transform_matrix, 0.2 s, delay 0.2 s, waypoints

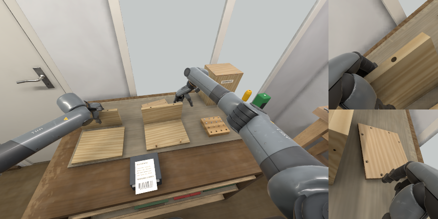R 715 -213 59, -9 -14 -99, 41 90 -17, 71, tips 17 -13 122, 29 105 124, 6 44 75, -13 40 66. L 637 279 80, 0 0 -100, -100 -2 0, 30, tips 17 -23 124, 26 -70 125, 6 -70 125, -15 -70 121. Base. Head -8 43. Camera 132 -11 575, 73 -10 -68, -14 -99 0
right matrix: -0.909 0.406 -0.093 0.715 0.416 0.898 -0.142 -0.213 0.026 -0.168 -0.986 0.059; gripper: 0.071; thumb: 0.017 -0.013 0.122; index: 0.029 0.105 0.124; middle: 0.006 0.044 0.075; ring: -0.013 0.040 0.066
left matrix: 0.016 -1.000 0.000 0.637 -1.000 -0.016 -0.002 0.279 0.002 0.000 -1.000 0.080; gripper: 0.030; thumb: 0.017 -0.023 0.124; index: 0.026 -0.070 0.125; middle: 0.006 -0.070 0.125; ring: -0.015 -0.070 0.121
base: 0.000 0.000 0.000
head: -0.137 0.749

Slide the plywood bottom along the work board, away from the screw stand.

right matrix: -0.951 0.304 -0.063 0.706 0.310 0.930 -0.196 -0.209 -0.001 -0.205 -0.979 0.039; gripper: 0.070; thumb: 0.016 -0.013 0.122; index: 0.029 0.105 0.123; middle: 0.006 0.044 0.074
left matrix: 0.017 -1.000 0.004 0.636 -1.000 -0.017 -0.001 0.279 0.001 -0.004 -1.000 0.081; gripper: 0.029; thumb: 0.017 -0.024 0.124; index: 0.025 -0.070 0.125; ring: -0.015 -0.071 0.121
